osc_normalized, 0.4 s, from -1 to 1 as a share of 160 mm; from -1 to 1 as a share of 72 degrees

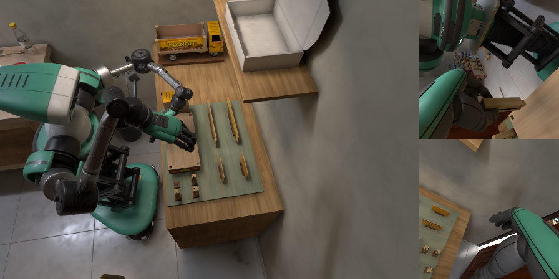R 492 -192 627, 0 0 -100, 100 0 0, 96, tips 15 -12 123, 21 106 124, 4 106 125, -13 107 122, -28 104 102. L 407 59 245, 10 -50 -86, 99 17 2, 6, tips 15 -33 124, 15 -63 125, 6 -45 63, -10 -42 56, -22 -42 51. Base. Camera 594 -563 1275, 1 50 -87, 100 1 2

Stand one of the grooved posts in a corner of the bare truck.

[0.000, 0.000, 0.000, 0.000, 0.000, 0.000, -1.00, 0.000, 0.000, 0.000, 0.000, 0.000, 0.000, 0.000, 0.000, 0.000, 0.000, 0.000, 0.000, 0.000, 0.000, 0.000, -0.141, 0.644, -0.007, 0.003, -0.003, -0.004, 1.00, 0.000, 0.000, 0.000, 0.000, 0.000, 0.000, 0.000, 0.000, 0.000, 0.000, 0.000, 0.000, 0.000, 0.000, 0.000, 0.000, 0.000, 0.000]
